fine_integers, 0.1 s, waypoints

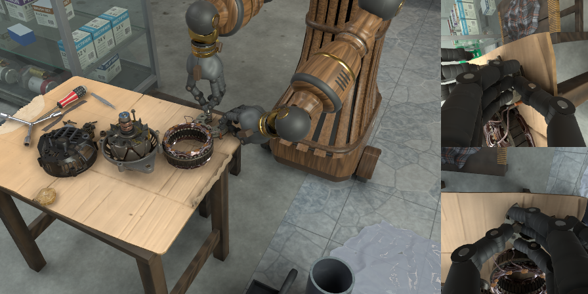R 493 -197 563, 0 0 -100, -17 99 0, 8, tips 0 -10 144, 23 3 145, 0 15 147, -23 5 145. L 513 -111 526, -30 -79 -54, 20 50 -84, 0, tips 0 7 144, 23 -3 145, 0 -7 147, -23 -8 147. Camera 1271 288 1242, -64 -37 -68, -48 88 -2
49272,-19702,56333,2625,-31302,70,800,0,-1020,14447,2303,275,14507,0,1550,14698,-2303,466,14485,51318,-11094,52570,-4875,-25790,14055,0,0,687,14397,2303,-306,14543,0,-730,14686,-2303,-757,14680

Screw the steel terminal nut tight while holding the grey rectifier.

49223,-19599,56276,-9850,-29840,8,0,0,-362,14155,2303,211,14428,0,885,14484,-2303,526,14440,51271,-11136,52436,-4688,-25744,13967,0,0,522,14321,2303,-293,14545,0,-381,14545,-2303,-273,14585
